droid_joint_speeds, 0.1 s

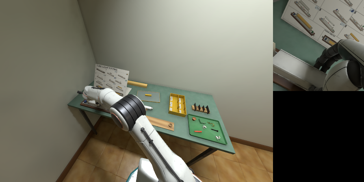R joints -58 47 71 -51 53 75, 536 620 61, -5 16 -99, 99 -9 -6, 42, tips 22 36 176, 34 99 178, 8 99 178, -14 61 79, -31 59 72. Torso joints 478. Base. Camera 23 176 751, 73 15 -67, 20 -98 0

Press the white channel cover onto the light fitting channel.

[-0.07, -0.01, 0.11, -0.33, -0.03, 0.30, 0.80, 0.000, 0.000, 0.000, 0.000, 0.000, 0.000, 0.000, 0.000, 0.000, 0.000, 0.000, 0.000, 0.000, 0.000, 0.000, 0.000, 0.000, 0.000, 0.00]
